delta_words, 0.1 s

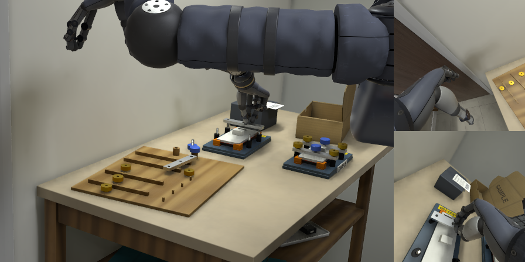R 176 506 1814, 4 100 6, 56 -7 83, 4, tips 14 38 123, 22 55 124, 6 60 125, -10 43 56, -22 42 51. L -164 221 1255, 0 100 0, 95 0 -30, 96, tips 15 12 123, 21 -106 124, 4 -106 125, -13 -107 122, -28 -104 102. Base. Camera 578, 2 29 96, 100 -6 0

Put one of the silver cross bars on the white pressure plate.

R right 1 down 2 tipaway 0 close 4t504519492i499492497m499490495r500500500l500500500 L right 0 B500500500
